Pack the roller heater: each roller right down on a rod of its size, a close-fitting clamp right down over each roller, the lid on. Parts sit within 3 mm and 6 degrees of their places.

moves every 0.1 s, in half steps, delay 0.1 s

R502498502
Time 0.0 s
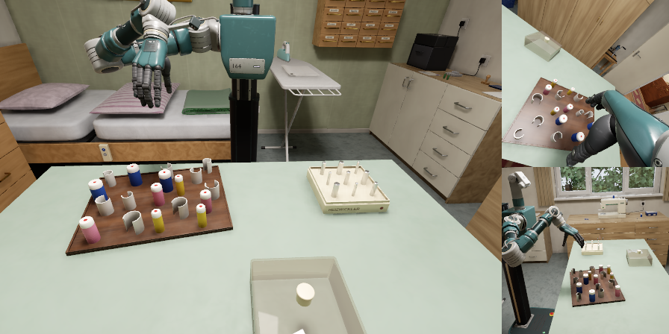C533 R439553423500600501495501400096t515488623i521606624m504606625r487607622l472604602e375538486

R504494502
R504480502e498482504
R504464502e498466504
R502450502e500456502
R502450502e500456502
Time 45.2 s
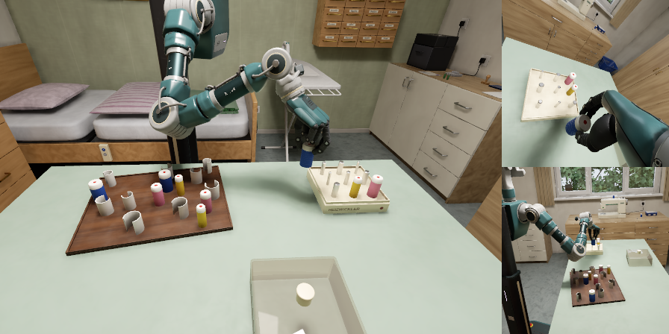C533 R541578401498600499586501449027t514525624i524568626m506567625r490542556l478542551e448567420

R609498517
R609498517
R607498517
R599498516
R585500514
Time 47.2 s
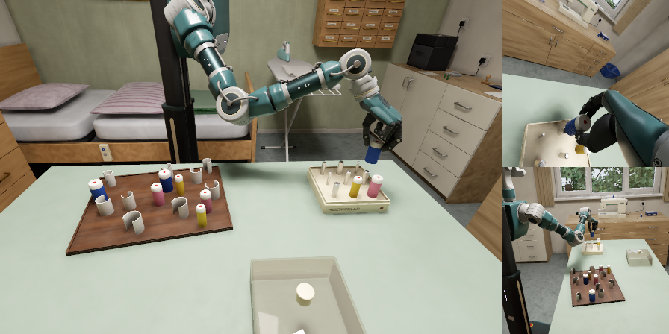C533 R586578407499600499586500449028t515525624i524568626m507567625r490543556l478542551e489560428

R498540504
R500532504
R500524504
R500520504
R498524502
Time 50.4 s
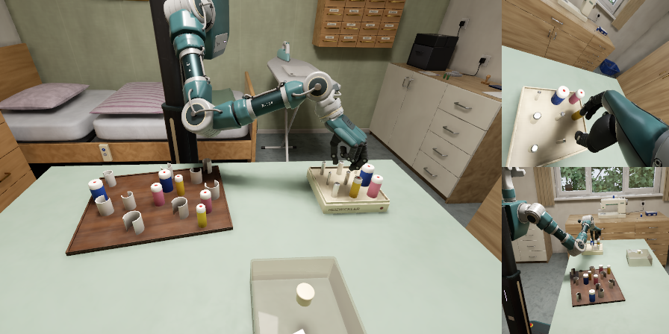C533 R562590399500600499586500449030t515524624i524569626m506569625r490540566l478539560e463568423

R395498469
R395498469
R397498469
R397500471
R397500471
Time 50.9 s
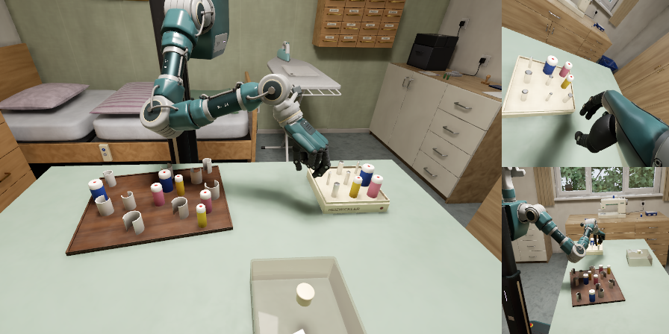C533 R535589390500600499586500449031t515524624i524569626m506569625r490540566l478539560e437566420

R397500469
R397500469
R397502469500500502500
R395504469
R397506469
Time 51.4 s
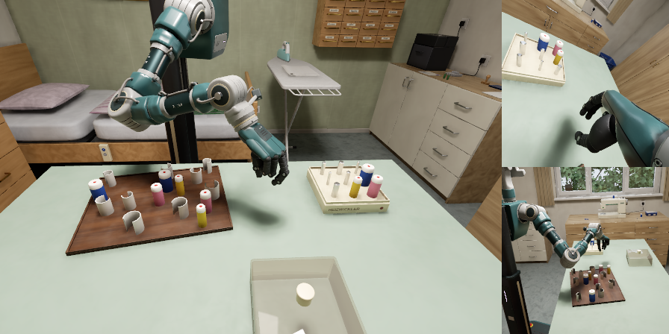C533 R508590381499600500586500449031t515524624i524569626m506569625r490540566l478539560e414563426

R397508471
R401510472
R405514472
R416518476
R430522479
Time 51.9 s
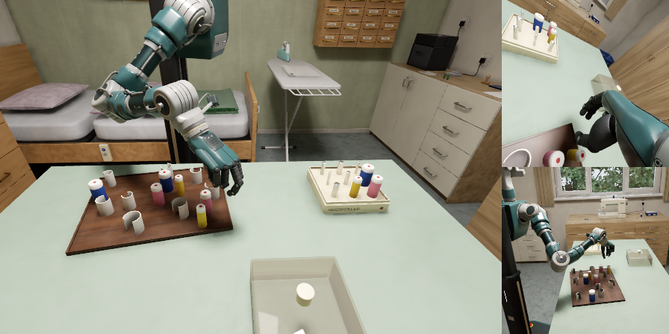C533 R482592373499600500586500449031t515524624i524569626m507569625r490540566l478539560e400561436

R451526486
R471528492
R488518497
hold
hold
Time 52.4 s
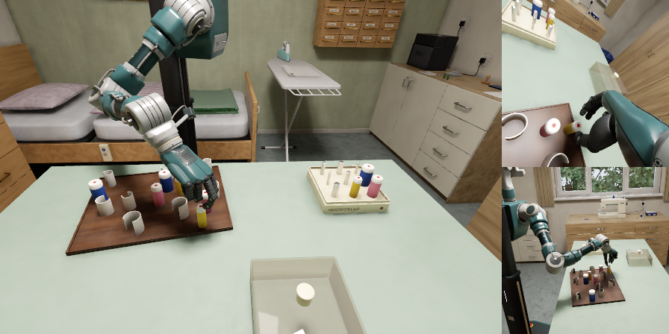C533 R470598369499600500586501449031t515524624i524569626m506569625r490540566l478539560e396561441

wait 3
R502500500
hold
hold
R502498502
hold
R502500502
R502510502
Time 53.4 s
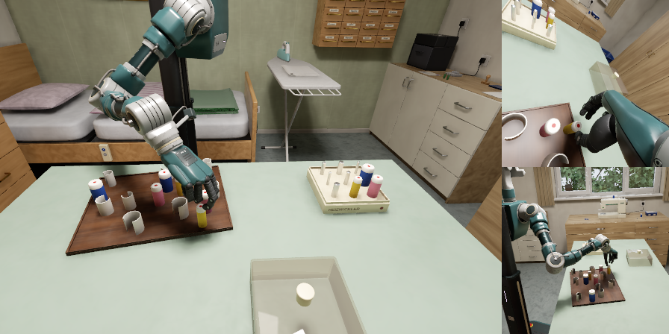C533 R470598369499600500586501449031t515524624i524569626m506569625r490540566l478539560e396561441

R500522502
R500528502
R502526502
R502520502
R502512502
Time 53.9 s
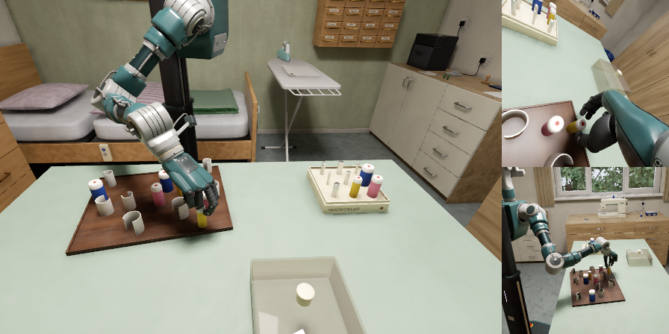C533 R470603369499600500586501449031t515524624i524569626m506569625r490540566l478539560e396562442

R500506502
hold
hold
Rt500502500i500496500m500497500
Rt500505500i500494500m500495500
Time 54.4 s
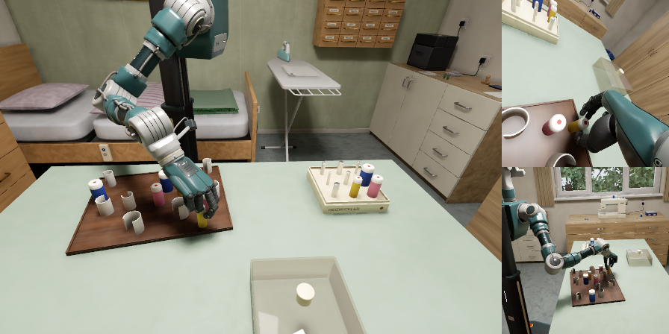C533 R470605369499600500586501449031t515524624i524569626m506569625r490540566l478539560e397563443

Ri500494500m500495500
Rt500504500i500494500m500495500
Rt500504500m500496500
Rt500504500m500497500
Rt500501499i500498499
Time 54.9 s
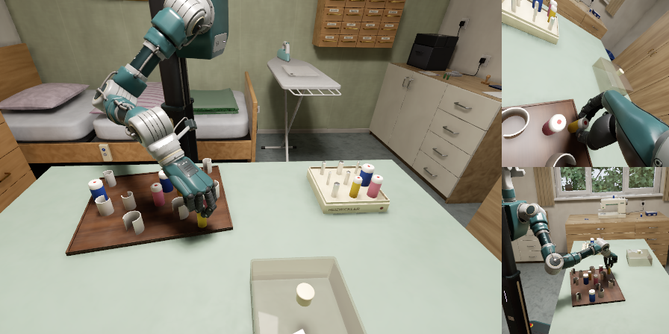C533 R470605369499600500586501449018t515529624i524562626m506562626r490540566l478539560e397563443

Rt501505499i499496499m500498499r500500499l501500499
R502496500t501507498i499495498m500496498r500500497l501500497
R504476502t501508498
R505450505t501509498i499494499r500500497l501500497
R517428510m499496499r500500497l501500498
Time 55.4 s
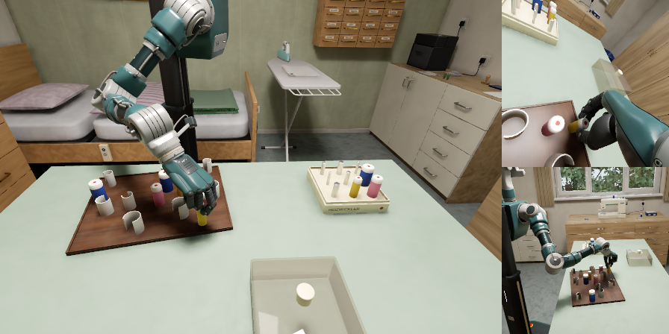C533 R470602369499600500586501449016t515530624i524560625m507561625r490540563l479539557e396562442

R534418516l500500498
R557424525i499494498r500500497l500500498
R575436533l500500498
R588454539t501510498r500501497l500501498
R594466542t501510497l500501498
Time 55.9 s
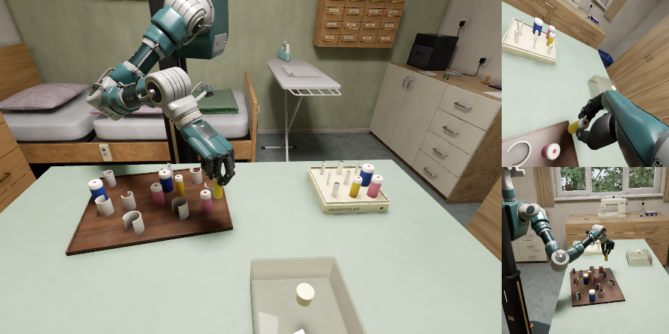C533 R483584375499600500586501449015t515530624i524560626m506560625r490540559l479540554e398559435

R598478542t501511497i499494498l500501498
R597486544t501510497r499501498
R597494544
R597496544
R599498546r500502499l500501499
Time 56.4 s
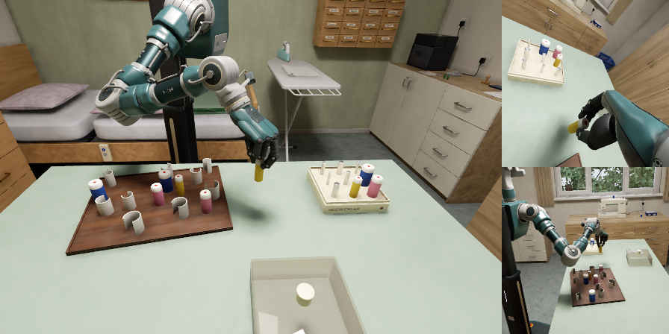C533 R508580386498600500586501449015t515530624i524560626m506560625r490541556l478541551e411557422

R599498546t501511497m500496498
R599498546
R597498546i499493498e589506477
R597498546e596516492
R597500548
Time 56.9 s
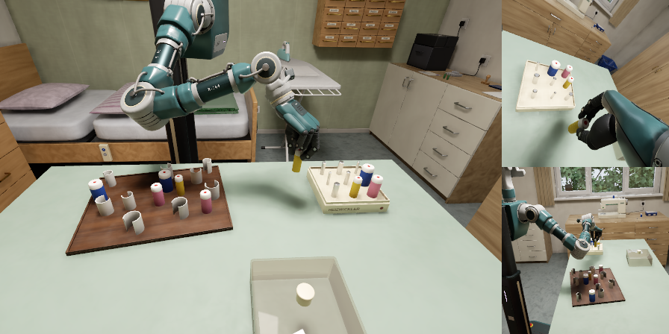C533 R534580397498600499586501449015t515530624i524560626m506560625r490543556l478542551e432556412

R597498548
R597498546
R597498546
R597498546
R593498546
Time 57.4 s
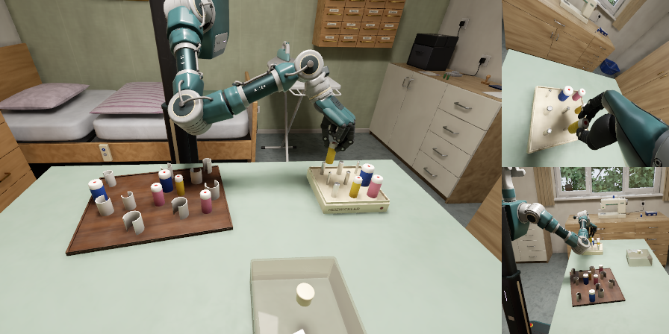C533 R560580409498600499586501449015t515530624i524560626m506560625r490543556l478542551e460561415

R589496543
R580498540
R568498535
R553498529
R540498521
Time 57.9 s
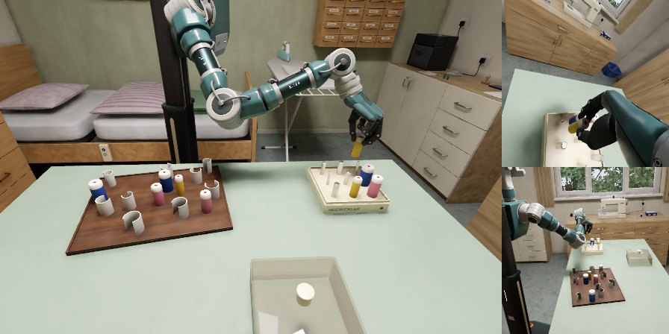C533 R581580419498600499586501449015t515530624i524560626m506560625r490543556l478542551e482561424

R521498513
R505498507
hold
hold
R500498502
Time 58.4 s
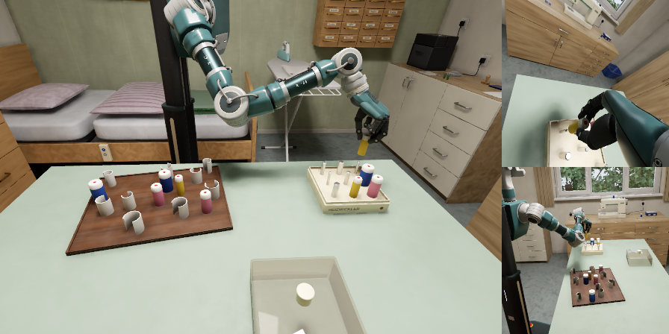C533 R585580421499600499586501449015t515530624i524560626m506560625r490543556l478542551e487560427

hold
R500506504
R499520506
R499528506
R502526504
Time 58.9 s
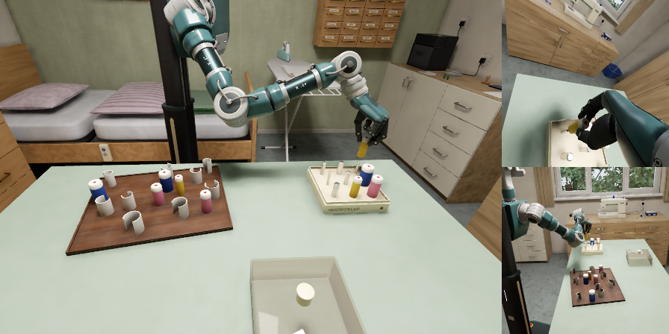C533 R586583421499600499586501449015t515530624i524560626m506560625r490543556l478542551e487561428

R500522502
R498520504
R498522504
R498528502
R498536502
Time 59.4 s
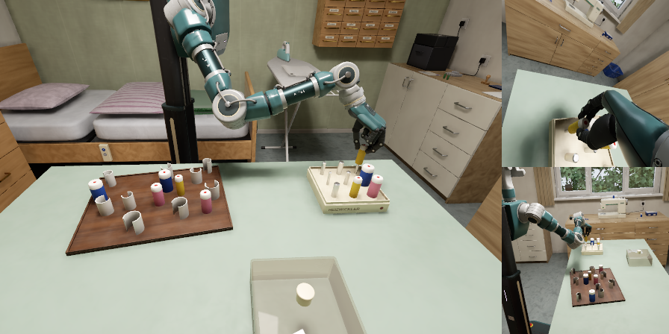C533 R586590421499600499586501449015t515530624i524560626m506560625r490543556l478542551e486563429

R498540502
R498536502
R498528502
R500518502
hold
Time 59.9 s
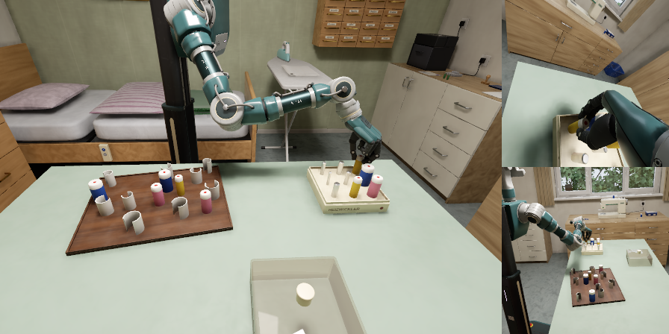C533 R585599421499600499586501449015t515530624i524559626m506560625r490543556l478542551e483565430

hold
Rt501508498i499495498m500498499
Rt500503500i500498500m500499500
Rt500499500i500501500m500501500
R498500502t500499500i500502500m500502500
Rt500499500i500503500m500502500
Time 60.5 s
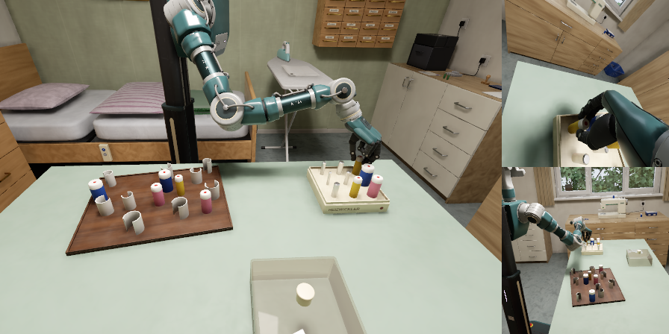C533 R586599421499600499586501449017t514528625i524559626m506561625r490543556l478542551e483566431

Rt500498500i500503500m500503500
Rt500497500i500503500m500503500
hold
Rt501500500i500505500m500502500r500499502l500499501
Ri500504500m500502500r500498506l501498505
R498494502r500499505l500498504
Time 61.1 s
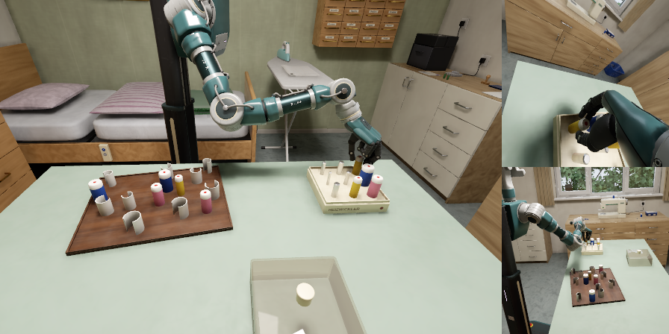C533 R586599421499600499586501449024t514525624i524564626m506565625r490543556l478542551e483566431

R494476501r500499503l501499506
R482456500t500498500i499502500m500503500r500498504
R451454492500502500500t500495500i499505500m500506500l501500504
R415468484500504500500t500495500i500505500r500499503l500500502
R394482479500506500500r500500502
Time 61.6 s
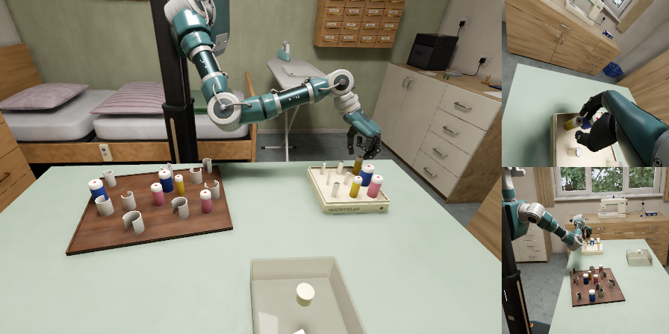C533 R581592420499600499586500449030t515524624i523569626m506569625r490540564l479539558e480565428

R390490479500506500500
R390496481500506502500r500501501
R390500481500506502500e393486467
R388500478500506502500
R388500478502506500500
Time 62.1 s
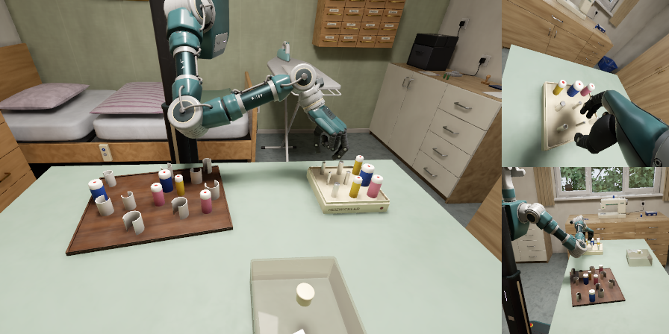C533 R553590414499600499583500444036t515521624i524573626m506572625r490540566l478539559e454565419

R388500480502506500500
R388500480500506502500
R390498479
R390500479500504502500
R388500478500506502500
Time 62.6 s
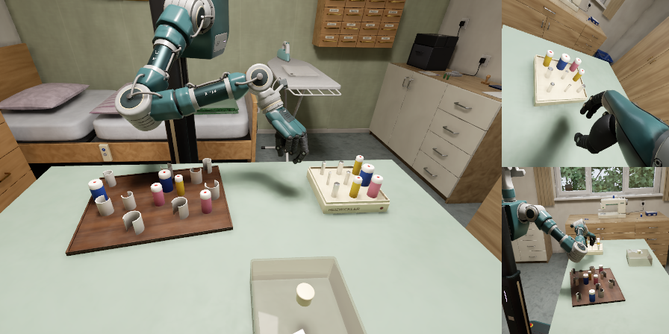C533 R524589408499600499580500441036t515521624i524573626m506572625r490540566l478539559e423557416

R388500478500506502500
R390498481500506502500
R390500481500506500500
R390500479500506500500
R390502479500506502500e432502598
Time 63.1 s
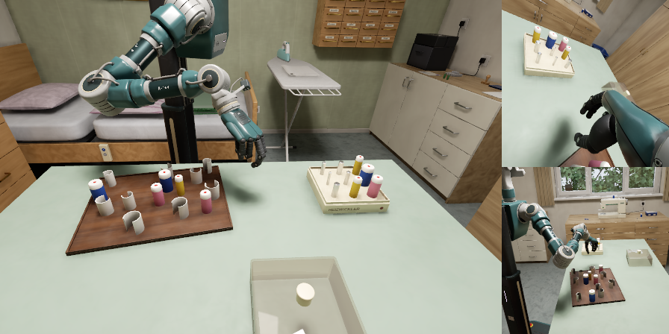C533 R496589402499600500578500437036t515521624i524573626m506572625r490540566l478539559e396552431

R390502479500506502500e456528615
R392504481500506502500e474536618
R392506481500506502500e483528605
R394510479e497528592
R394514479500504500500e499520578
